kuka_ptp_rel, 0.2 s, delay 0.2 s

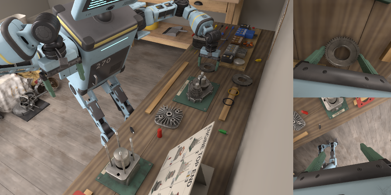R joints 14 111 51 124 -52 106 -129, 319 -343 345, 0 0 -100, 0 -100 0, 110. L joints 127 84 -116 103 -93 73 -59, 413 517 14, -1 1 -100, -98 -22 1, 102. Torso joints 388. Base. Camera 943 -574 800, -53 52 -67, 73 68 -5

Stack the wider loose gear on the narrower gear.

R: PTP_REL {A1 0.07, A2 -0.15, A3 -0.01, A4 0.05, A5 -0.03, A6 0.10, A7 -0.01}
L: PTP_REL {A1 0.95, A2 0.41, A3 1.31, A4 0.89, A5 0.29, A6 2.24, A7 0.38}
L: GRIP(87.0)
